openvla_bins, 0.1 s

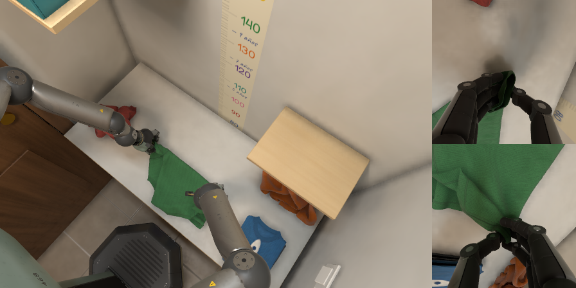R 1 205 1100, 15 15 98, 4 -99 14, 0, tips 0 -4 142, 23 2 144, 0 12 148, -23 1 144. L -268 -9 1198, 21 9 97, 58 -81 -6, 6, tips 0 12 145, 23 -11 146, 0 -12 147, -23 -11 147. Base. Camera 1176, 1 -35 -94

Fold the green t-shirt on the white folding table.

128 128 128 128 128 128 0 128 128 128 128 128 128 128 128 128 128 128 128 128 127 128 128 128 128 26 128 129 128 128 127 128 128 127 128 128 127 128 128 128 128
